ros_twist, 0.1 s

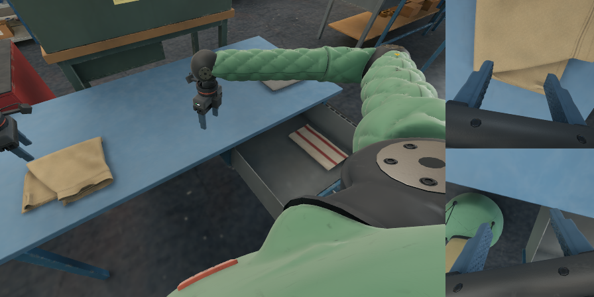R 615 -303 971, -3 1 -100, 45 -89 -2, 71. L 827 276 962, 6 0 -100, -100 1 -6, 63. Base. Head -33 52. Camera 126 -42 1513, 51 -33 -79, -54 -84 0

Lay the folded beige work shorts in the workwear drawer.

right_twist: {linear: {x: 0.100, y: 0.181, z: 0.000}, angular: {x: 0.03, y: -0.01, z: 0.48}}
right_gripper: {position: 0.071}
left_twist: {linear: {x: 0.039, y: 0.035, z: -0.026}, angular: {x: 0.01, y: 0.07, z: 0.01}}
left_gripper: {position: 0.066}
cmd_vel: {linear: {x: 0.000, y: 0.000}, angular: {z: 0.00}}
head: {pan: 0.00, tilt: 0.00}
